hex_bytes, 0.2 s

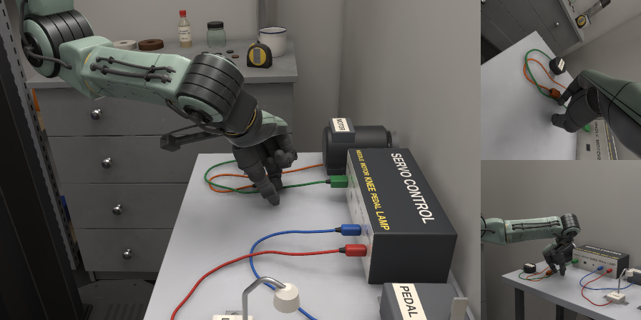R 39 409 648, 34 94 -7, 21 0 98, 12, tips 20 34 148, 20 78 150, 8 53 90, -14 49 80. Base. Camera 430, -2 48 88, 100 5 0

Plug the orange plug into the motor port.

8147FD801800800800E2D800800800800800800800800800800800800800800800
